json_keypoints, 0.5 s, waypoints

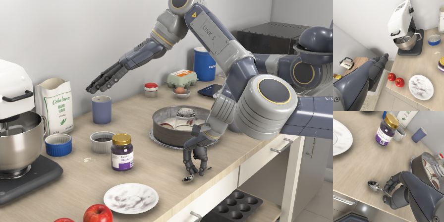R 398 -233 17, -12 14 -98, 63 -76 -18, 14, tips 15 32 124, 24 62 125, 6 62 125, -10 40 66, -22 39 59. L 596 -50 337, 0 0 -100, -100 0 0, 29, tips 55 -104 74, 26 -142 100, 5 -154 102, -18 -145 98, -40 -122 87. Camera 640 869 660, -12 -92 -37, -99 12 2
{"right": {"points": [412.3, -249.6, 135.1, 387.6, -220.2, 20.1, 409.0, -246.2, 14.0], "thumb": [15.0, 32.4, 124.2], "index": [23.7, 61.6, 125.2], "middle": [6.0, 61.6, 125.5], "ring": [-10.0, 40.2, 65.9], "little": [-21.7, 39.0, 59.3]}, "left": {"points": [596.8, -50.6, 456.6, 572.1, -50.4, 336.7, 620.9, -50.4, 336.6], "thumb": [55.3, -103.8, 73.9], "index": [26.2, -141.6, 99.6], "middle": [4.7, -153.8, 101.6], "ring": [-17.8, -144.8, 97.9], "little": [-39.8, -121.7, 86.9]}}

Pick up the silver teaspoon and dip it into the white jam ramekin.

{"right": {"points": [411.1, -248.6, 134.6, 390.3, -223.6, 18.5, 405.1, -241.5, 14.4], "thumb": [15.0, 37.8, 124.2], "index": [23.7, 55.2, 125.3], "middle": [6.0, 54.2, 125.6], "little": [-21.4, 39.0, 59.3]}, "left": {"points": [596.7, -51.1, 456.7, 572.2, -50.9, 336.8, 620.5, -50.9, 336.6], "thumb": [56.2, -103.7, 73.9], "index": [26.2, -142.6, 98.6], "middle": [4.3, -153.2, 102.0], "ring": [-17.9, -144.9, 97.8], "little": [-39.7, -123.0, 85.0]}}
